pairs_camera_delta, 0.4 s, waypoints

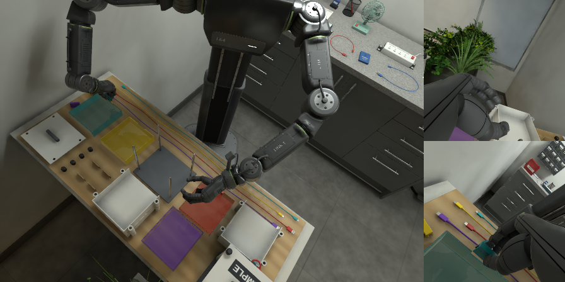R -461 -199 1130, -14 50 85, 61 -64 47, 6, tips 12 30 104, 20 49 105, 5 48 105, -9 36 47, -19 35 43. L -76 139 783, -91 -10 41, 32 -79 52, 28, tips 13 -19 104, 20 -59 105, 5 -60 105, -9 -34 55, -18 -33 50. Base. Camera 1010, 14 -50 -85

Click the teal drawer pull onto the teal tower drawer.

R: position x=+0 y=+0 z=+0 grip=-6 thumb thumb_x=+0 thumb_y=+4 thumb_z=-1 index index_x=+0 index_y=-2 index_z=-1 middle middle_x=+0 middle_y=-2 middle_z=-1 ring ring_x=+0 ring_y=-1 ring_z=+3 little little_x=+1 little_y=-1 little_z=+3 | L: position x=+1 y=+0 z=+0 rotation rx=+0.0 ry=+0.0 rz=+0.2 grip=-1 thumb thumb_x=+0 thumb_y=+0 thumb_z=+0 index index_x=+0 index_y=-1 index_z=+1 middle middle_x=+0 middle_y=-1 middle_z=+0 ring ring_x=+0 ring_y=+0 ring_z=+0 little little_x=+1 little_y=+0 little_z=-1 | base forward=+0 left=+0 turn_left=+0.0
